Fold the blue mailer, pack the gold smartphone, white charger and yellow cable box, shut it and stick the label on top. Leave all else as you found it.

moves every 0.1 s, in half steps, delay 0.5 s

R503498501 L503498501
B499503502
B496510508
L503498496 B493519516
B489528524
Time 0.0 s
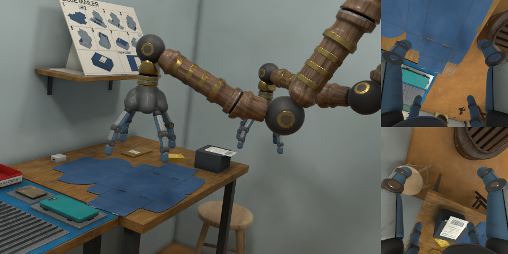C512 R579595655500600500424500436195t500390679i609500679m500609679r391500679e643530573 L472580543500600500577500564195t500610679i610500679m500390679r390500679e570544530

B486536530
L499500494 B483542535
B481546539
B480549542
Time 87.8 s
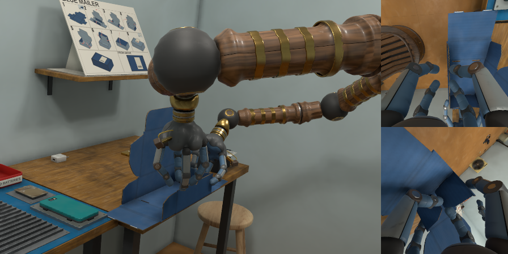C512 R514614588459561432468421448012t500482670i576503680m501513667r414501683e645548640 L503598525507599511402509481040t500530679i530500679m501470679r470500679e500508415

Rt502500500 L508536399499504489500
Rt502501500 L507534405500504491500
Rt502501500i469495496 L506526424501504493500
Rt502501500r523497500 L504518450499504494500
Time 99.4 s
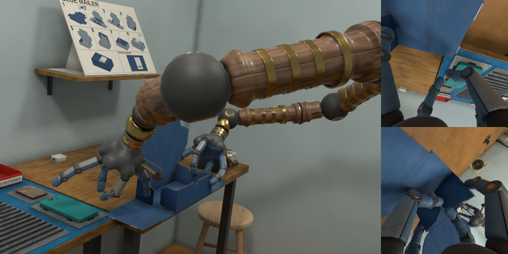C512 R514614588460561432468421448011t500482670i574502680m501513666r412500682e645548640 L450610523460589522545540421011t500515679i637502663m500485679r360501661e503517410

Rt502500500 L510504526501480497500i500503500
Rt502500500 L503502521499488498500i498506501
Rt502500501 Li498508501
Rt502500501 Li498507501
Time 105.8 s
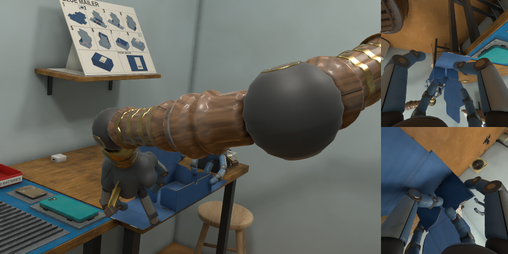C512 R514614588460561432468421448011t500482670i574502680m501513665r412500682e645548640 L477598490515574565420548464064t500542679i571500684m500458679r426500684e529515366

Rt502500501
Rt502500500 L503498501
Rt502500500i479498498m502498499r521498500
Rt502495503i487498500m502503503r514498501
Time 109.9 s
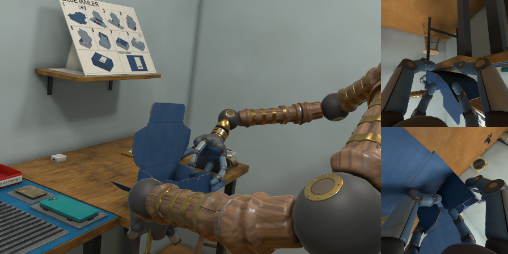C512 R514614588459561433467421448029t500477677i577501679m500526676r411500680e645548640 L490615503508555583426559468064t500542679i542500679m500458679r458500680e549546366

L492468539477526513500r494502502e422428573
L493474541478526514500r494502503e431434577
L495476544479524516500r498501503e439438579
L494476551479516521500r501499503e443434584
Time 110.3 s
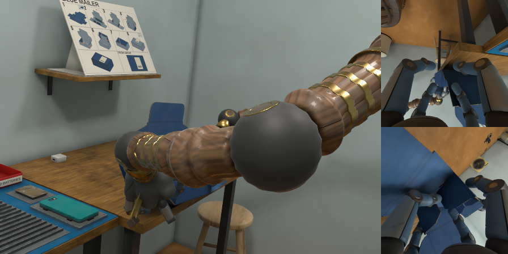C512 R514614588459561433467421448029t500477677i578501679m500526676r411500680e645548640 L490606508522569569417551475064t500542679i542500679m500458679r459499678e528528373

L493478558480508525500r505497501e449428585
L496484564480500527500r507495499e454426591
L502490565480494527500r507495497
L509496561482488526500r502497497
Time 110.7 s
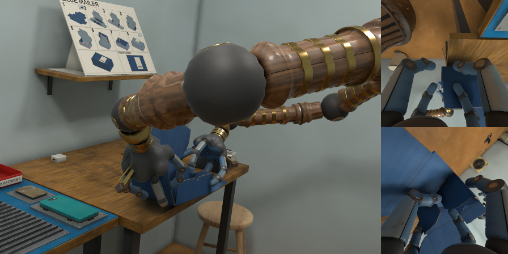C512 R514614588459561433467421448029t500477677i578501679m500526676r411500680e645548640 L488600516527582551409539486064t500542679i542500679m500458679r454502679e512512387

L516504558481486524500r495500498
L517520548481488520500m498498501r495503500
L518536540479494516500m495496501e486492606
L511548528476496511500m493493502e490506606
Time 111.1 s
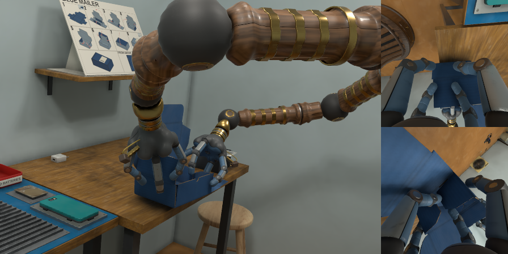C512 R514614588459561433467421448029t500477677i578500679m500526676r411500680e645549640 L486597529513592536403520485064t500542679i542500679m500458679r461498680e501497405

L505552518476498506500m491491503r499501501e496516591
L503544505480500504500m492489504
L500532496485500502500m499491503
Lm508496502
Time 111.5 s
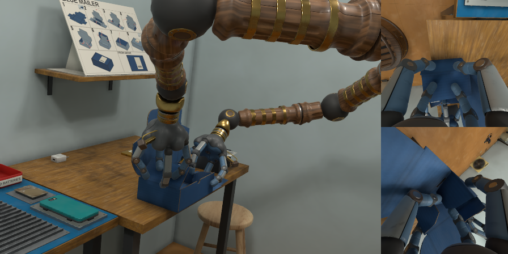C512 R514614588459561433467421448029t500477677i577499679m500526676r411499680e645548640 L488600540496597523403502475062t500542679i542500679m502460678r459498678e495486427

L501506493m514504499
L502504492498500501500m513512496r501501500
Lm513516495
Lm511518494
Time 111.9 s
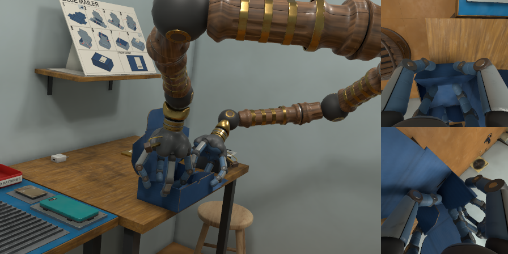C512 R514615588459561433467421448029t500477677i577500679m500526676r411499680e645549640 L489609544492599507403494475070t500542679i542500679m491452680r457500679e494488446

Lm507517493
L499500494m501512495
Lm493503499
L499502494t500495500i494500500m493497504r505500500
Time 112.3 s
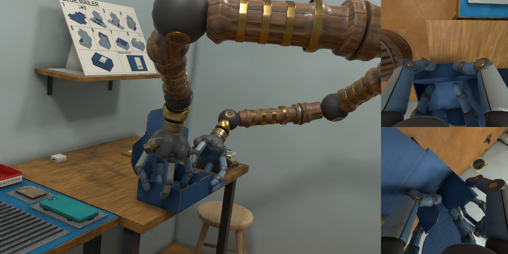C512 R514614587459561433468421448029t500477677i578500679m500526676r412500680e645548640 L488610543491599506403493475068t500542679i542500679m502454680r458500679e494489448

L498506496502500499500
L499510498504500498500t500495500i494500500m499498503r505500500
L497512499505498497500t500499500i499500500m500502502r505500500
L497516499507498496500t500501500m501503501r505500500
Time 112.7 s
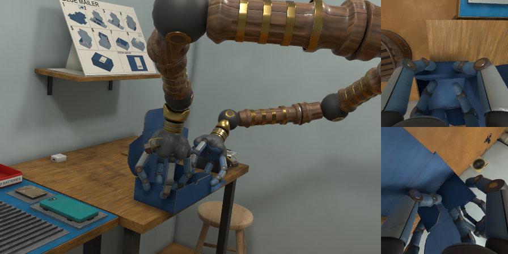C512 R514614588459561433468421448029t500477677i578500679m500526676r412500680e645548640 L489610543491599505403493475054t500542679i542500679m506469674r458500679e494489448

L497516499509498495500m501499500r505500500
L496514497507498496500r506500500
L496512497r506500500
L500508496503500501500t500494498i490499497m500510497r508500497
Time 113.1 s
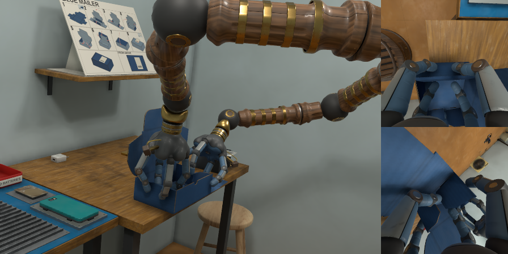C512 R514614588459561433468421448029t500477677i578500679m500526676r412500680e645548640 L488611543492599507403494475053t500537679i538500679m499465678r463500679e494490447

L501506493i490499496m500510497r507501496
L498506492m500509497
L496504493t500497499i493499497m501506498r506501497
Lt500496498i492500497m501507497r507501497
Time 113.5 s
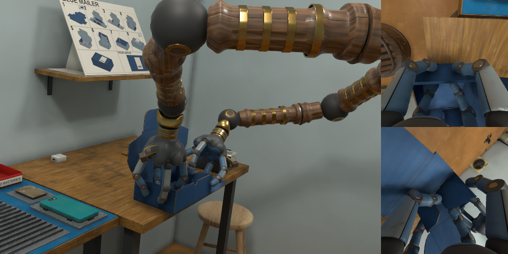C512 R514614588459561433468421448029t500477677i578500679m500526676r412500680e645548640 L487614544495599512404499473054t500539679i539501680m500465679r468499679e494493444

L500500496502500499500t500496499i492500498m501507498r508501497
L500500496t500496499i492500498m500508497r508501497
L500500496502500499500t500497499i492499497m501508497r509501496
Lt500496498i491498496m501509496r510501495
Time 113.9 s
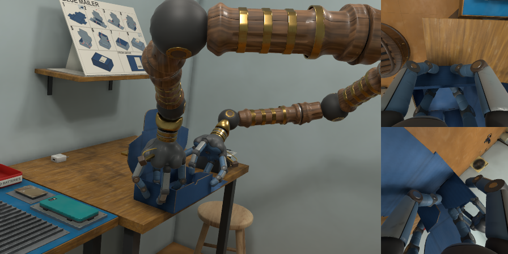C512 R514614588459561433468421448029t500477677i578500679m500526676r412500680e645548640 L486616543495599512404499473041t500533677i532500677m499472677r473499677e494495443

L501500497502498499500i491498496r511502495
L501500497504498498500t500496498i490498495m502510495r511502494e500502500
L501498497504500498500t500495498i489497495m502510495r512503494e500504500
L501498497507500496500i488497494m502511494r512503494e501510486
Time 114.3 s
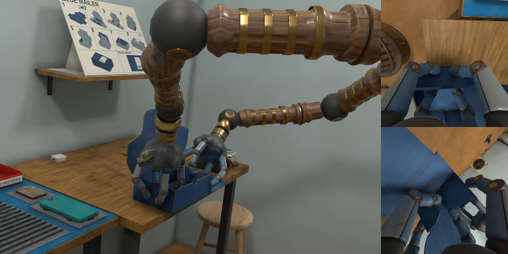C512 R514614588459561433468421448029t500477677i578500679m500526676r412500680e645548640 L486616542496599513404499474034t500529676i528502676m499476676r475499676e494495441

L500498496512500493500t500495498i487497494m503511494r512503494
L499498494518500490500t500494497i486496493m503511494r513503493
L500498496521500488500t500494497i485496493m504512494r514504493
L500498496523500487500t500494497i484495492m504513493r515505492
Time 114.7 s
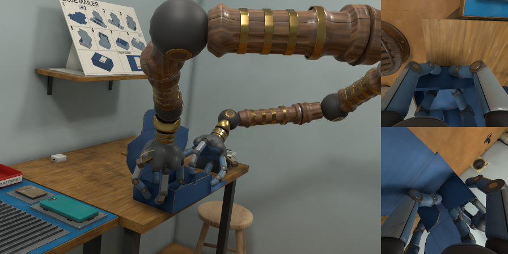C512 R514614588459561433468421448029t500477677i578500679m500526676r412500680e645549640 L486616542497599515404501473030t500528675i527502676m498478675r477498676e494495440

L500498496523498487500t500494497i484494492m504514492r515505491
L498496496523498487500t500493497i484492492m505515491r517506490
L498496496521500488500i483490491m505516490r518507489
L499498498518500492500t500493497i481489490m506517489r519507488
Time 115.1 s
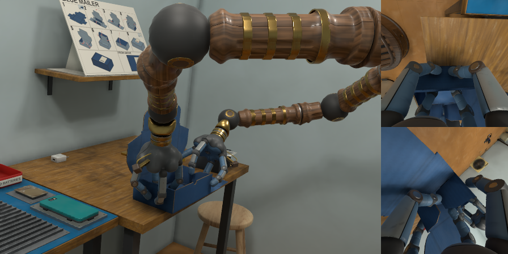C512 R514614588459561433468421448029t500477677i578500679m500526676r412500680e645549640 L486616542503597525404509474027t500526675i526503675m497479675r478497675e495498433

Lt500493496i481488489m506518488r521508486
L504498498500498500500t500492496i480488489m507519488r522509486e498498505
L505498502489498506500i479487488m507520487r523509485e489474529
L505496504483500511500t500492495i478486487m508521486r524509484
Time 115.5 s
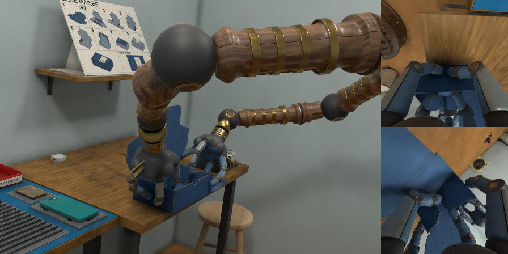C512 R514614588459561433468421448029t500477677i578500679m500526676r411500680e645548640 L486616541511591539405522476025t500524674i525506675m497479675r478496676e498507422

L505496504476500515500t500491494i477486486m508521486r525509483
L506498503470498516500t500490494i476486485m508521486r525509483e482446588
L506498506468498517500t500489494i476485485
L505500504468500520500t500487492i476494485m503522485r525503484
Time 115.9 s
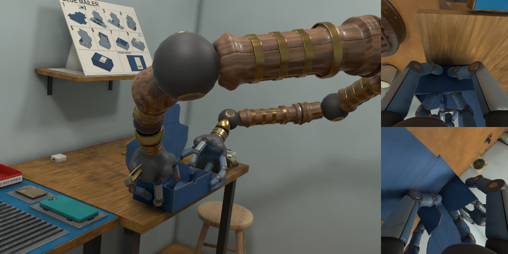C512 R514614588459561433468421448029t500477677i578501679m500526676r411501680e645548640 L486616541512590541406523477024t500524674i525506674m497480675r478496676e499510419

L505500504468500520500t500485491i475494484m504523485r525504484
L505500504470500516500r524505484
L504500503477500513500t500485491i477494485m503519488
L504500503484500509500t500486492i478495486m501520487r521501486
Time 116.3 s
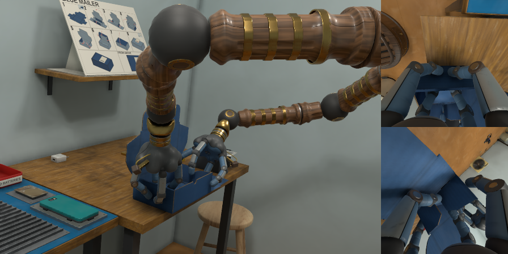C512 R514615588459561433468421448029t500477677i578500679m500526676r411500680e645548640 L486616542501597522404507473024t500525674i523506674m497482673r481497674e495499432

Lt500485492i477495486r522501485
L504498498t500484491i476495484m501522485r523501484
Li475495483m501523484r524501482
Lt500483489i475495482m501524482r525502481
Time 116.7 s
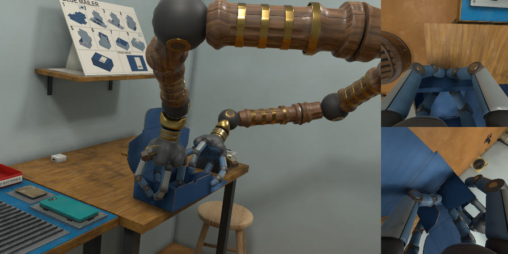C512 R514615588459561433467421448029t500477677i578499679m500526676r411499680e645548640 L486616542489599501404490474012t500521672i517505671m499489669r489499670e494492450

Lt500490494i485497491m501514491r515501490
L502500499t500499499i499499499m500501499r502500499
Lt500501500i501499500m500499500r499500500
Lt500501500i502499500m500498500r498500500
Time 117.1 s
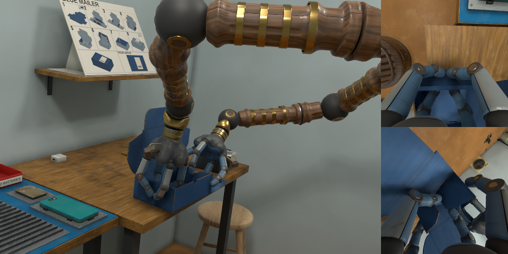C512 R514614588459561433467421448029t500477677i578499679m500526676r412499680e645548640 L486616542486599496404486474012t500520673i516506672m499489670r488499670e495491456

Lt500502500i502499500m500498500r498500500
Lt500502500i503499500m500498500r498500500
Lt500510502i512497503m500487504r487500503
Lt500515504i518495505m501482506r483501505
Lt500515504i517494505m501482506r482501506
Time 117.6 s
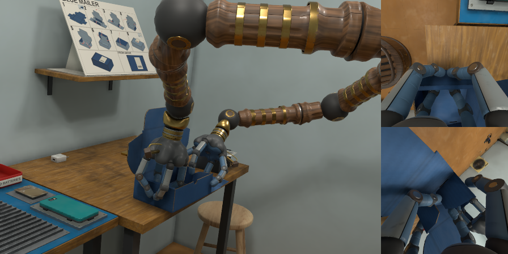C512 R514614588459561433467421448029t500477677i578499679m500526676r412499680e645548640 L486616542487599496404486474015t500522674i518507672m499487670r487499671e495491456

Lt500506503i509497504m501487505r488501505
Lt500500501m500492503r493501503
L501500497t500498501m500493503r496500502
Li500499500
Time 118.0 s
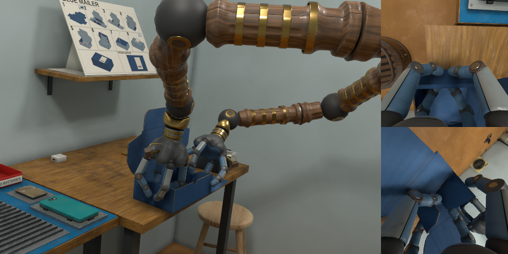C512 R514614588459561433467421448029t500477677i578499679m500526676r412499680e645548640 L486616542486599496404486474029t500529675i525505674m499480672r480499673e495491456

L502500499m501496501
Lr499500500
L502496499e501494506
L499478498503502496500
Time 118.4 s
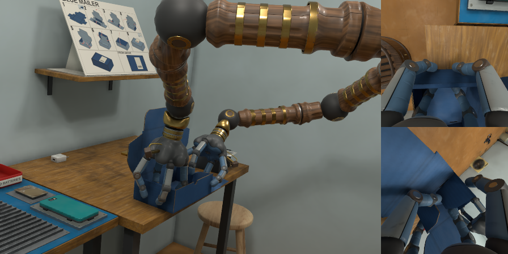C512 R514614588459561433468421448029t500477677i578499679m500526676r412500680e645548640 L486616542486599496404486474054t500538678i537501679m500464678r464500679e495491456

L495446498504506491500
L490428494507506487500m500502500
L487424489507506487500e498472463
L484444484505504488500e499482469
L482474480502502492500e499500478
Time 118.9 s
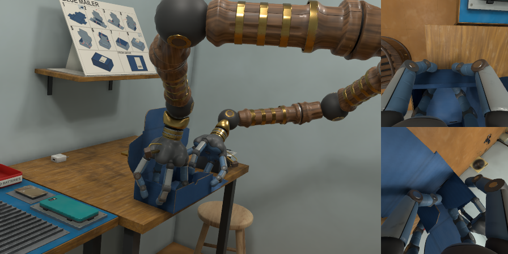C512 R514614588459561433468421448029t500477677i578499679m500526676r412500680e645548640 L486616543487599496404486474057t500537679i537500679m500460679r463500679e495490457

L481500478500500496500e499510487
L489514483
L497522490
L500528496
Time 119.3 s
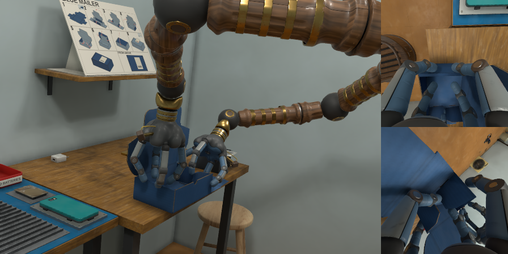C512 R514615588459561433468421448029t500477677i578499679m500526676r412499680e645548640 L484601542495600501402496479056t500537679i537500679m501462679r463500679e494484449

L501530497m499500500
L500540496498500501500
L497546495
L497548490m496497503r497498502
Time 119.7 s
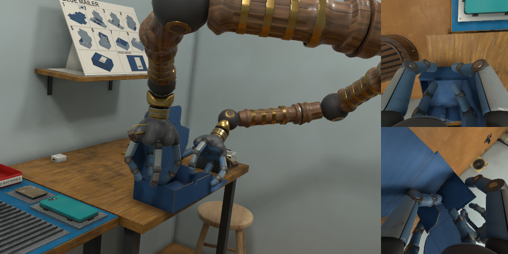C512 R514615588459561433467421448029t500477677i578499679m500526676r412499680e645548640 L481602538499600501402499479056t500537679i537500679m501462679r463500679e494484444

L496550489m494496505r495497504
Lm493495506r494496505
L495542487m493494507r493495506e500514521
L495534487m492493508r492494506e500504521
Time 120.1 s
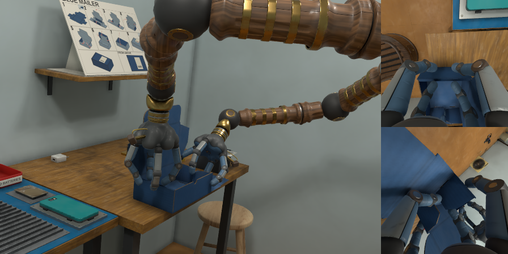C512 R514614588459561433468421448029t500477677i577500679m500526676r410500680e645548640 L481604539500600502402500479053t500537679i537500679m504465676r465502676e494487444

L498526488m491493507r492494506e500504516
L499520489m490493507r492495506
L500518491m490493506r492496505
L502518495
